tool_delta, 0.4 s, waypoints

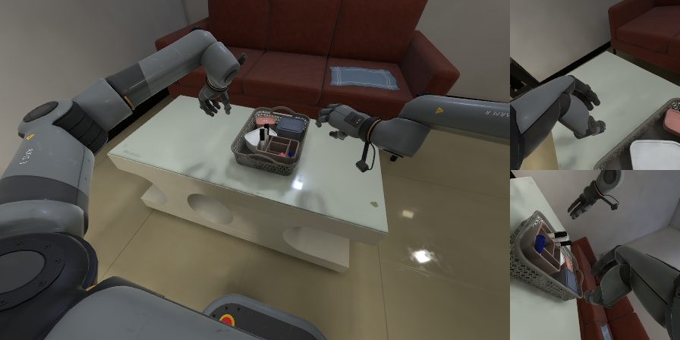R 230 368 514, -4 72 69, -72 -50 48, 32, tips 17 22 124, 26 71 125, 6 71 124, -15 71 121. L -119 368 629, 23 95 23, 85 -7 -53, 32, tips 16 -22 124, 26 -71 125, 6 -71 125, -15 -71 121. Camera 549, 0 74 67, 100 0 0

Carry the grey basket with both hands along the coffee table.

done
